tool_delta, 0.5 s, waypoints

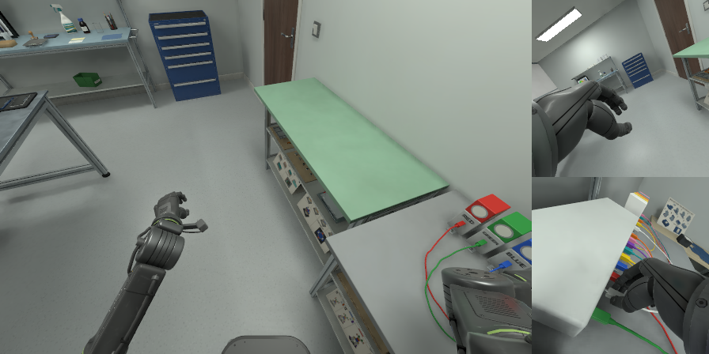R 754 608 21, 23 97 7, 29 0 -96, 7, tips 12 28 105, 20 48 105, 6 49 105, -8 36 47, -18 35 42. L -238 499 335, 3 85 52, 47 45 -76, 21, tips 12 -23 104, 20 -56 105, 6 -56 105, -8 -34 55, -18 -33 50. Base. Head 0 48. Camera 1514, 0 74 67, 100 0 0

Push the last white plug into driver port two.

R506499502500500500493t504523490i498488495m499489494r500499501l500500500 L500500500500500500501t500500500r500500500l500500500 B500500500
